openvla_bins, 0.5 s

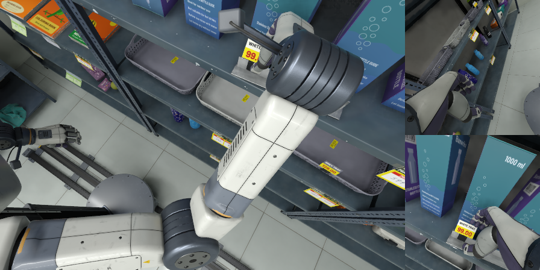R 120 -161 431, -16 1 99, 47 -88 9, 50, tips 15 14 124, 21 80 126, 4 79 125, -12 80 122, -27 82 109. L -543 35 902, 9 24 97, -96 29 2, 41, tips 15 -19 124, 21 -75 126, 4 -74 125, -12 -75 122, -27 -77 109. Base. Camera 1767, -2 -34 -94

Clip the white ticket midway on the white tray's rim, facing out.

128 126 156 118 122 128 133 128 128 128 128 128 128 128 128 128 128 128 128 128 128 128 128 128 128 128 128 128 108 128 128 128 128 128 128 128 128 128 128 128 128 128 128 128 128 128 128
